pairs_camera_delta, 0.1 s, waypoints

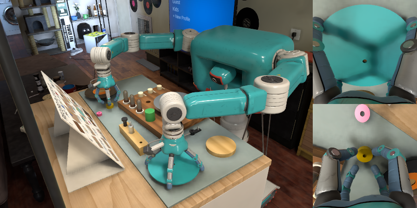R -216 -16 1156, 6 87 49, -25 -46 85, 41, tips 0 -27 123, 27 0 123, 0 27 123, -27 0 123. L 55 196 795, 5 87 49, -98 -5 20, 126, tips 0 85 116, 85 0 115, 0 -85 115, -85 0 115. Base. Camera 584, -6 -87 -49

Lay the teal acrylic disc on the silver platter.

R: position x=+0 y=-1 z=-1 rotation rx=-0.4 ry=+0.1 rz=-0.3 thumb thumb_x=+0 thumb_y=+0 thumb_z=+0 index index_x=+0 index_y=+0 index_z=+0 middle middle_x=+0 middle_y=+0 middle_z=+0 ring ring_x=+0 ring_y=+0 ring_z=+0 | L: position x=-2 y=-45 z=-2 rotation rx=+0.3 ry=-0.2 rz=+0.7 thumb thumb_x=+0 thumb_y=-8 thumb_z=+5 index index_x=-14 index_y=+0 index_z=+7 middle middle_x=+0 middle_y=+13 middle_z=+7 ring ring_x=+13 ring_y=+0 ring_z=+7 | base forward=+0 left=+0 turn_left=+0.0
